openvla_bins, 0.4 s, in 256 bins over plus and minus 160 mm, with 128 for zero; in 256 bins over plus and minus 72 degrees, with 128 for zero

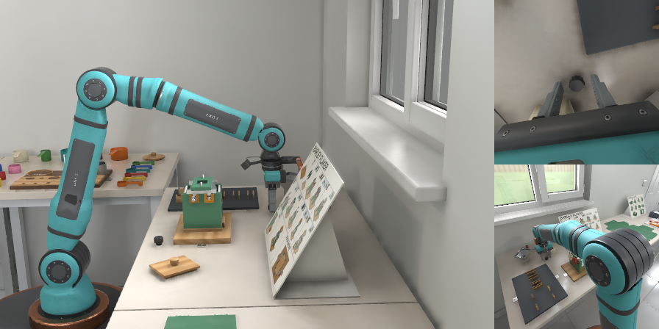R 81 131 1854, 2 97 24, -2 -24 97, 48. Camera 586, -2 -97 -24

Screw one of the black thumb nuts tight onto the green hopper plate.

128 128 128 128 128 128 19
